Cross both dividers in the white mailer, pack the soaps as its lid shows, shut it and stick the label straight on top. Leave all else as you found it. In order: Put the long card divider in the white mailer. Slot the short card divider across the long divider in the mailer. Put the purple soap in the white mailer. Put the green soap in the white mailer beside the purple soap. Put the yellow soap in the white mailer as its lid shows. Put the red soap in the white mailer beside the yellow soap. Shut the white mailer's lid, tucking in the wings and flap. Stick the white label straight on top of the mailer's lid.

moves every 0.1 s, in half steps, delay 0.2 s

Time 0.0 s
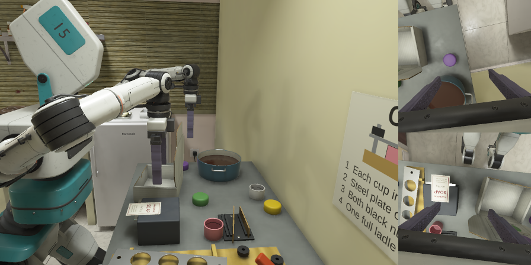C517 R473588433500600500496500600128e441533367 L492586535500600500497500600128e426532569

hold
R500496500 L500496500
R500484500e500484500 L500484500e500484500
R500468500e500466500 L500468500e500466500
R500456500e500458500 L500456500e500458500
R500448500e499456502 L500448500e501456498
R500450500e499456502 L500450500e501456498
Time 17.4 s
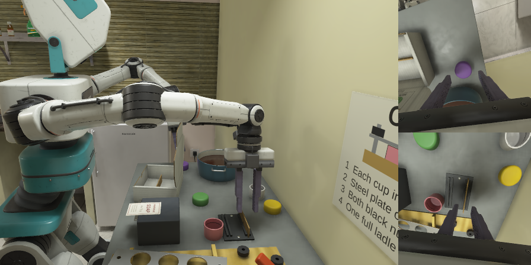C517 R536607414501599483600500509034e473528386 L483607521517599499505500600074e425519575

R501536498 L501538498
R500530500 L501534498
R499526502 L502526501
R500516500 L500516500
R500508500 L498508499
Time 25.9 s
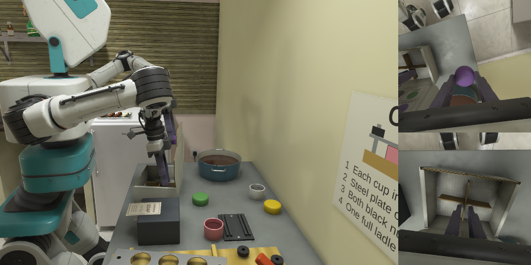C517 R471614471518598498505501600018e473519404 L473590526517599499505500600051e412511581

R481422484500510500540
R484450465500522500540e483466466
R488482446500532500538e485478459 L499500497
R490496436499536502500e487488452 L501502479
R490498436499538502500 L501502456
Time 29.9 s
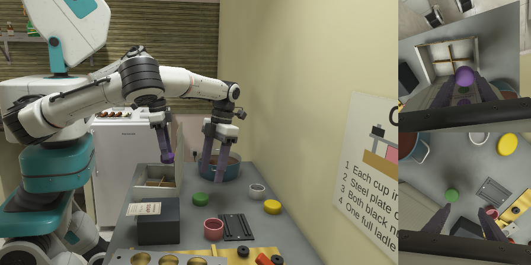C517 R513594444484598492543499410074e472517397 L473594482517598499505500600051e435506550

R519500542501526498500
R512500523500516500500
hold
hold
hold
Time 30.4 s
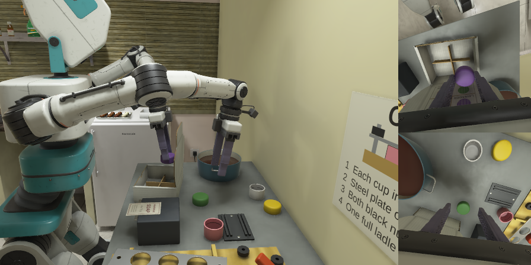C517 R518594454483598496520500402074e474520407 L473594482517598499505500600051e435506550

hold
hold
L507520500
L514542499
L519562500e520526486
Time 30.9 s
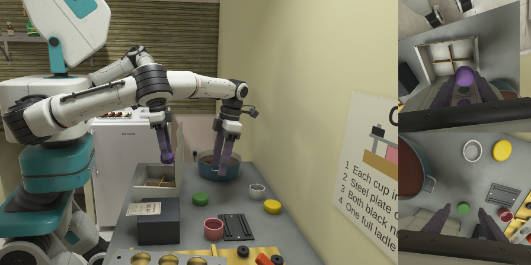C517 R518594454483598496521500402074e474520407 L473596482517598499505500600051e436507549

L517574499
L511572497
L503560499
L500544500
L500532500500502500510
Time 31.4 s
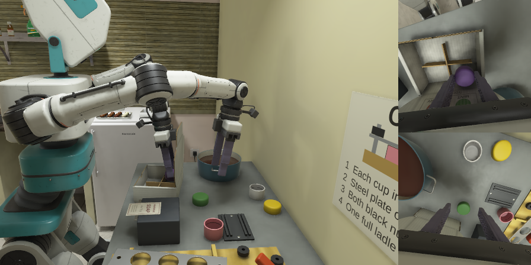C517 R518594454483598496521500402074e474520407 L477614482517599499505500600051e441516546

L500516500500502500505
hold
hold
L500500500
hold
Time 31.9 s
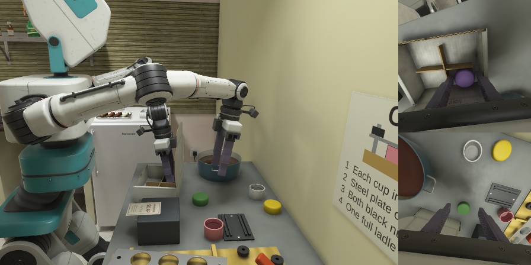C517 R518594454483598496521500402074e474520407 L477618482517599499506500600057e442518546

hold
hold
R486502496 L497484501
R469506493 L495466501
R453514488 L488442500
R445524486 L486424501500498500484e475454511
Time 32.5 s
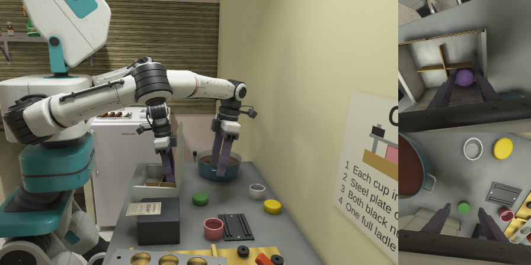C517 R514595453483598496521500402074e473518404 L476615482517598499506500600056e441516546

R452540487 L482420510499492502500
R466548491e499504478 L480426521500486504500
R483546497 L482448534498476508500
R494534499 L486468543497468512500
R500520500 L488478547496466514500
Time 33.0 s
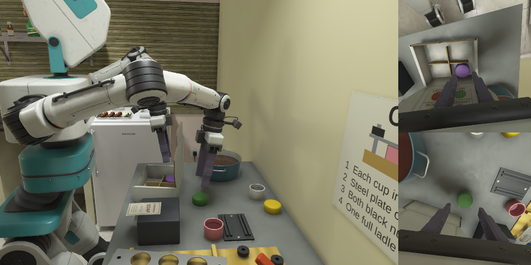C517 R504605451483599496521500402074e472518395 L471595486515599500495501600040e434506553

R500506500 L488478547497466512500
L488478547496466511500
L489478545496466511500
L495480544496466511500
L499480541496466511500e478496524
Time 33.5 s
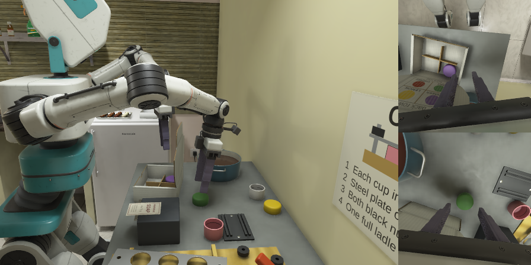C517 R503608451483598496521500402074e473519395 L468589499503600498462503593040e427505563

L504480540495466509500e478496522
L511482537495466509500e482500522
L515482533492466509500e486504520
L519482530492466509500
L525482529491466507500
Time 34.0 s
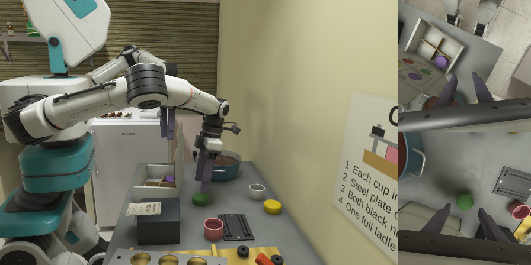C517 R504608451483598496521500402074e473519395 L470584510496600492434504575040e422505569

L531484526490466505500
L537486524490466505500
L540486522489466503500
L543484521489466503500
L546484521489466503500
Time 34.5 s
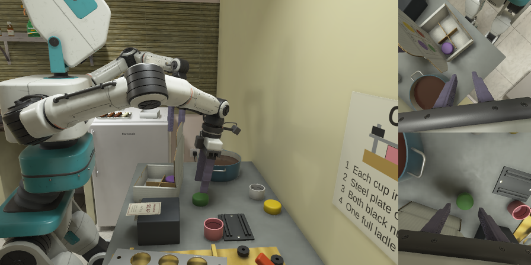C517 R504608451483598496521500402074e473519395 L479579517495598480413505549040e421508573

L547486519489466503500
L547486519489466503500e508504495
L549484520489466503500e509502493
L549484520489466503500e509506496
L546486521489466503500e509508496
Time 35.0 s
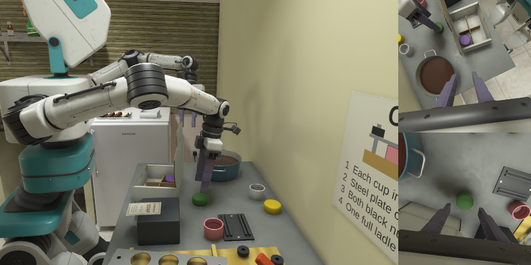C517 R503608451483598496521500402074e473519395 L492574522500595468402505517040e423510572

L548486522487466502500e510508495
L549484520487466502500
L547484519489466503500
L543486518491470504500
L536488514492476502500
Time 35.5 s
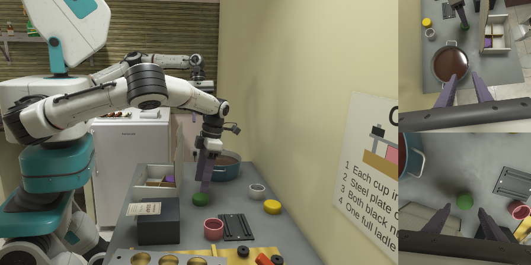C517 R503608451483598496521500402074e473519395 L506570528509591459401502483040e426513570

L520494510496486500500
L507498504
hold
hold
R500514500500500500494
R500528500
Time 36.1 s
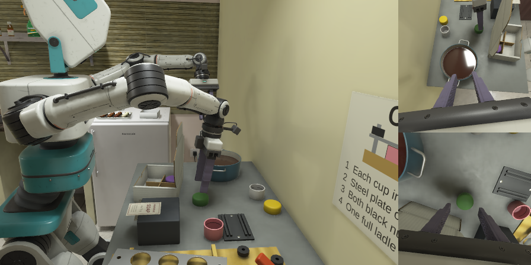C517 R503608451483598496521500402074e473519395 L511569530513589457404500472040e428514569

R503536499
R503538499
R500534500
R500526500
R500516500
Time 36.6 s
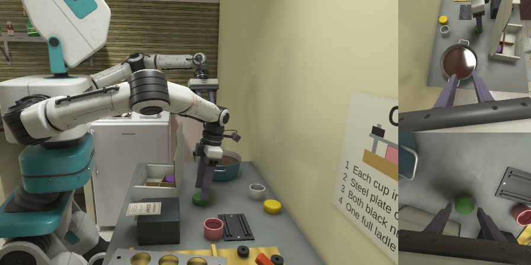C517 R504616451483598496521500402068e474524396 L511569530513589457404500472040e428514569

R500508500
hold
R500500500
R500500500500500500472
hold
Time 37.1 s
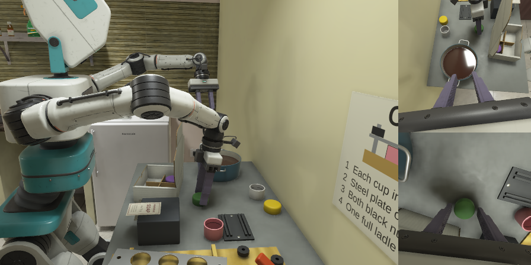C517 R504619451483598496521500402068e474525397 L511569530513589457404500472040e428514569

hold
hold
hold
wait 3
R500482500
R500462500
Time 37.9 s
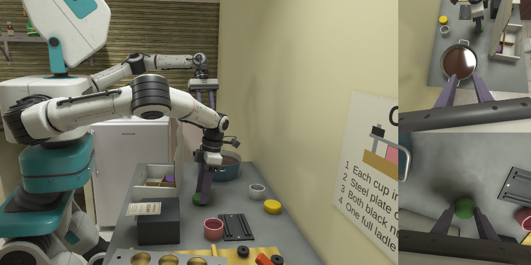C517 R504619451483598496521500402052e474525397 L511569530513589457404500472040e428514569

R500438500
R500418500e486456496
R499402502500494500500
R496396502500486500500
R493402503500476500500
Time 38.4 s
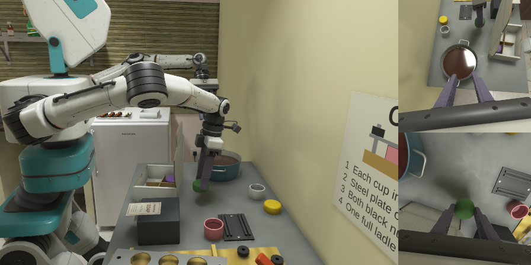C517 R504601451484599496523500403052e471516395 L511569530513589457404500472040e428514569

R493412503499468502500
R491424504499464502500
R491432504500464500500
R492434505500464500500
R492434505499464502500
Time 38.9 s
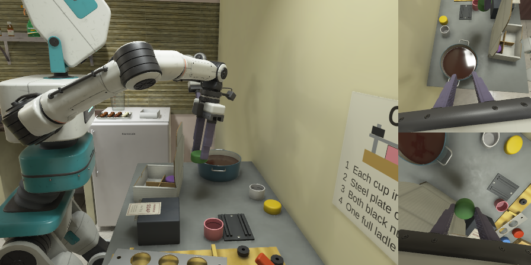C517 R502577452486599492550500413052e468507396 L511569530513589457404500472040e428514569

R492434505500464500500
R492434505500464500500e485472514
R492434505500464500500
R490436505500462500500
R489442507500462500500
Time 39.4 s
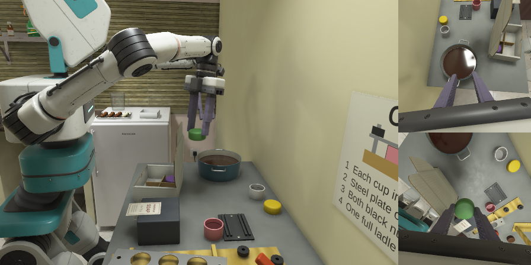C517 R500558453489599487577500436052e464500401 L510569530513589457404500472040e428514569

R484448511499464502500e479472523
R479454515498464499500e473466521
R475458518498464499500e473466519
R470466519500464500500e473468514
R466472522500464500500e478476510
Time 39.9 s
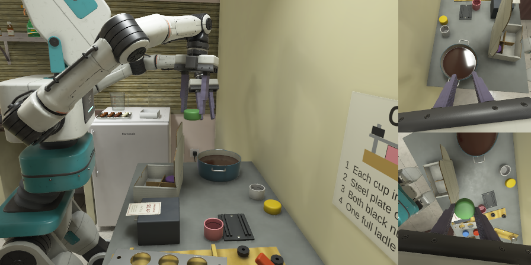C517 R495544457495598483595499468052e459492406 L510569530513589457404500472040e428514569

R461478526500464500500e485484510
R458484531499464502500
R454492533501464503500
R451498536502464501500
R449504535500464500500
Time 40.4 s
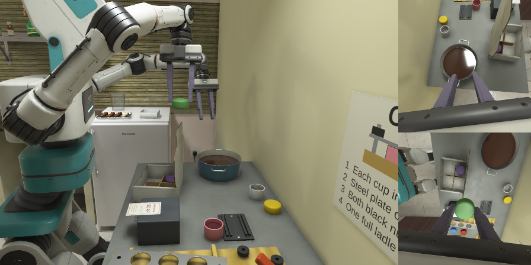C517 R484539464501598482600500503052e454488408 L511569530513589457404500472040e428514569

R453510532500464500500
R458516531500464500500
R462522529501464503500
R467530524501462503500e501502505
R472536520500462500500
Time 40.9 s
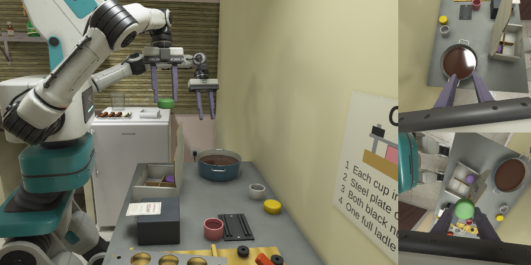C517 R471543473507598484593500537052e453487411 L510569530513589457404500472040e428514569

R475540518500464500500
R478546517500464500500
R485554514500464500500
R489560510502464501500
R491562507501464503500
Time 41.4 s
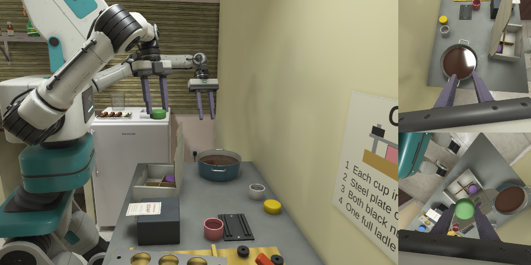C517 R465555478513598487573500568052e456490412 L510569530513589457404500472040e428514569

R491564507499464502500
R493564508500464500500
R493566508500464500500
R494566506500464500500
R493566508500464500500
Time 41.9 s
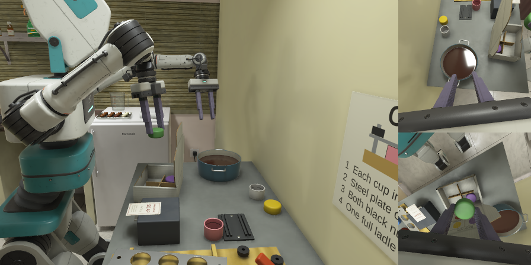C517 R462573480516598492545500589052e463498412 L510569530513589457404500472040e427514569

R491564507500464500500
R491564507500464500500
R493556508500468500500
R494546506500474500500
R496526502500484500500
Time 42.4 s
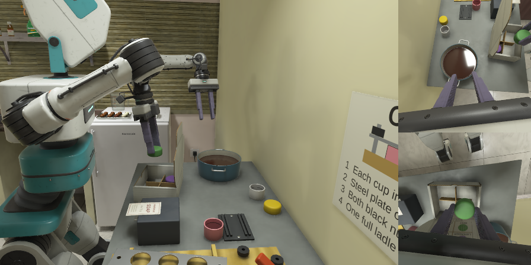C517 R460591482517598497513500599052e468507413 L511569530513589457404500472040e427514569

hold
hold
hold
hold
R500520500
R500544500
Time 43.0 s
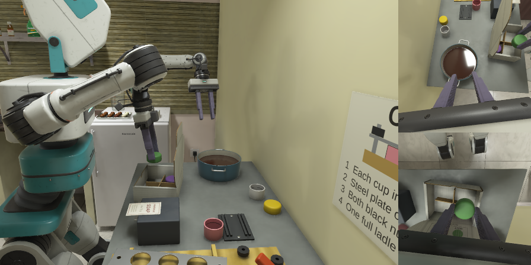C517 R460594482518598499506500600052e469509414 L511569530513589457404500472040e427514569

R500564500500498500500
R498572499
R498568499
R500558500
R500544500e504518512
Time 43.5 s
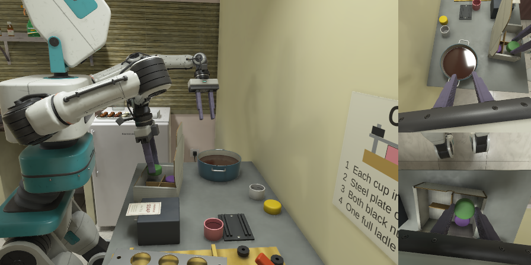C517 R460611482517598499505500600052e472517417 L511569530513589457404500472040e427514569

R499532502500500500510e502508508
R500516500500500500505
hold
hold
hold
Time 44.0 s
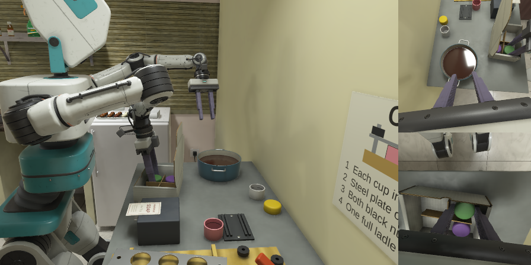C517 R460618482517598499505500600059e473520420 L510569530513589457404500472040e427514569

hold
hold
hold
R497484501
R495464501
R490440501
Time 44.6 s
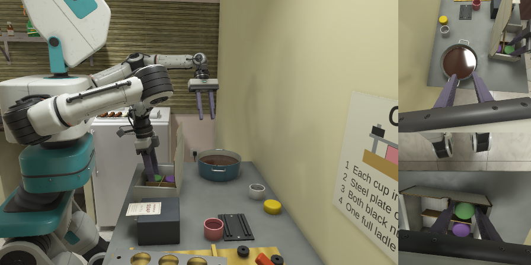C517 R459617482517598499505500600057e472520419 L511569530513589457404500472040e427514569

R486420501500500500517
R489406498
R498398496501502498500
R511396493499504497500
R524398491499504497500e478456471
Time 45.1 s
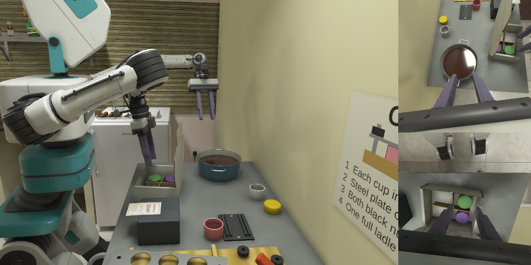C517 R457594482518598499506500600057e469509414 L511569530513589457404500472040e428514569

R531398488499504497500e478458471
R532398486499504497500e479464473
R536402487499504497500e478468478
R541404485499506495500
R552410480499506495500
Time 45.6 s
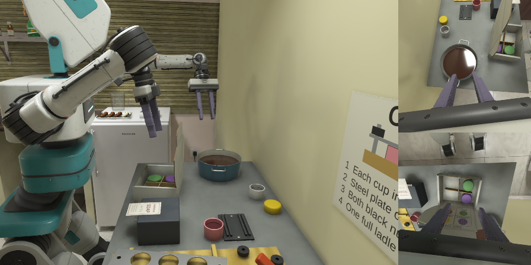C517 R465566479521598499509500600074e463498406 L510569530513589457404500472040e428514569

R564420475499504495500
R576434471499506495500
R587448468499506495500
R594466463499504495500
R598480461499504495500
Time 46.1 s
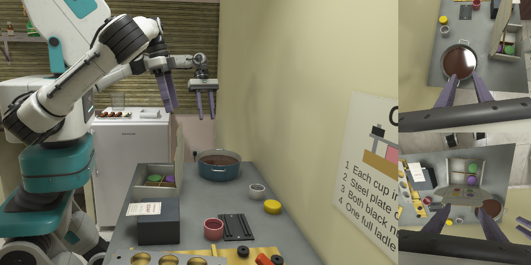C517 R484545472525597497514500599074e460495401 L510569530513589457404500472040e427514569

R601490463499506495500e505508491
R603496461499506495500
R601500460499504495500
R600502462500504493500
R601506463500504493500
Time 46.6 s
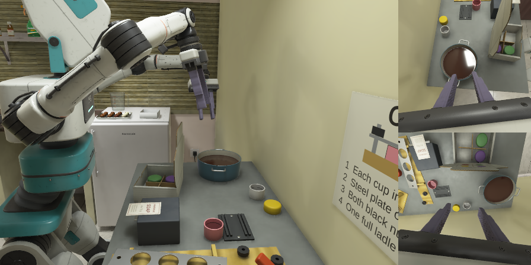C517 R512542461528596494519500598074e463499399 L510569530513589457404500472040e427514569

R600514465499504495500
R598526465499504495500
R592542467500506493500
R583558470498506492500
R574572474498504492500
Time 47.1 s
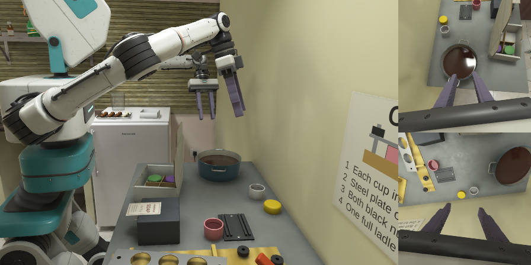C517 R539548450532595493523500597074e468506403 L511569530513589457404500472040e427514569

R562584479500504493500
R551594481499506495500
R539598486499504495500
R531600491499504495500
R529602490499504495500
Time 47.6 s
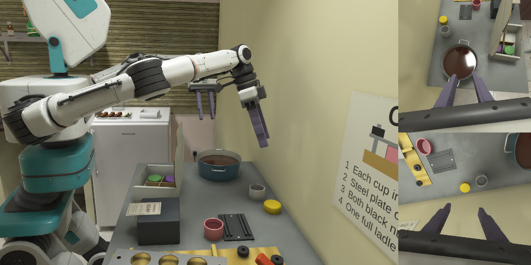C517 R555572444536593489528500596074e473519404 L511569530513589457404500472040e427514569

R529602490500504496500
R524602491
R519598492499502497500
R511580497
R504556500
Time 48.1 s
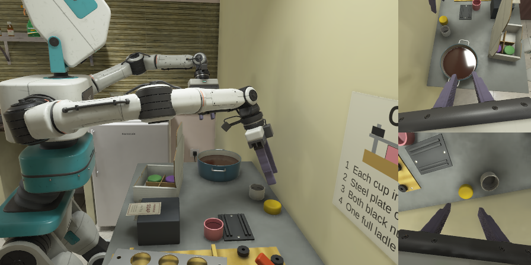C517 R562600441538592487531500595074e477533404 L511569530513589457404500472040e427514569

R500528500
hold
R500498500
hold
R500500500500500500494
R500512500
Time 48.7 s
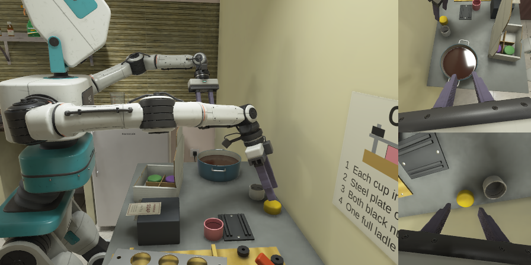C517 R562608441539591487531500595074e477537404 L511569530513589457404500472040e427514569

R501526498
R501536498e499512502
R501538498e500510504
R500534500e500512504
R500526500e498514499
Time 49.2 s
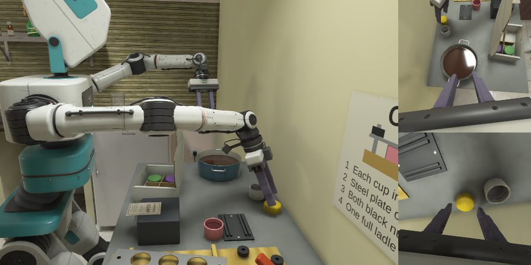C517 R562615441538591487531500595068e477539405 L511569530513589457404500472040e428514569

R500516500
R500508500
hold
hold
R500500500501500498472
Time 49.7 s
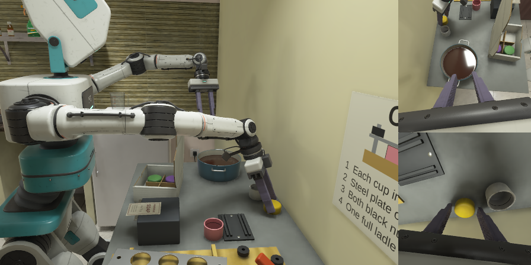C517 R562619441538591487531500595068e477541406 L511569530513589457404500472040e427514569

hold
R501498498
hold
hold
hold
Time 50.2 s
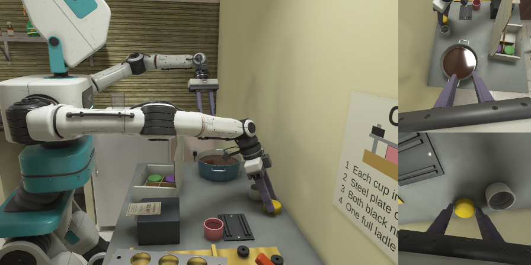C517 R562619441539591488531499595052e477541405 L511569530513589457404500472040e427514569

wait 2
R500482500
R500462500
R500436500
R496416500
R481406493501500503500
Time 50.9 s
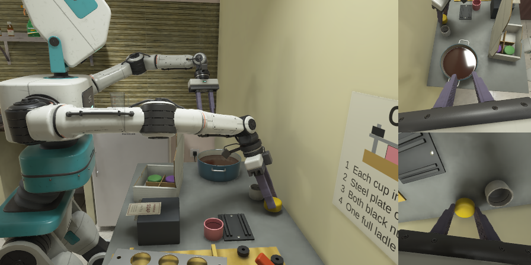C517 R562613441539591488531500595051e477537404 L511569530513589457404500472040e427514569

R461414484500498504500
R431442471502496508500
R409472462503496511500
R398488456502496513500
R396494456502496513500e465482411
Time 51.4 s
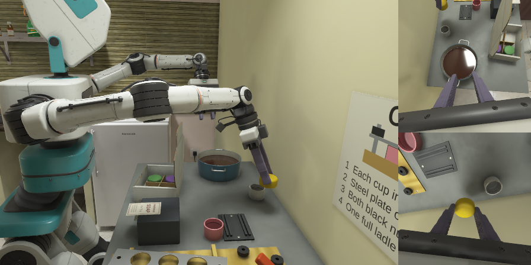C517 R551593436536593489529500596051e473525387 L511569530513589457404500472040e428514569

R397496457503494514500e460486415
R396496456503494514500
R394496460502496513500
R392496466502496513500
R390498474502494515500
